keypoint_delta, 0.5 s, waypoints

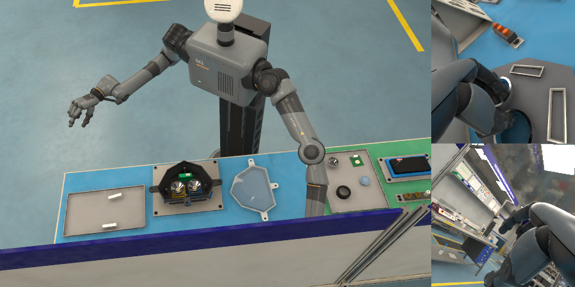R -606 1213 945, -47 62 -63, -37 -79 -50, 44, tips 17 5 124, 27 87 125, 6 44 75, -13 40 67. L 156 1446 434, -3 100 1, 100 3 -4, 17, tips 16 -30 123, 25 -64 124, 6 -64 123, -13 -40 62. Base. Camera 2322, -2 82 57, 100 2 0

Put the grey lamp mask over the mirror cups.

R500500500502504501499496497t500500500i500500500m500500500r500500499 L500485500484500501514500500t504472489i499515495m500514495r500499497 B500500500
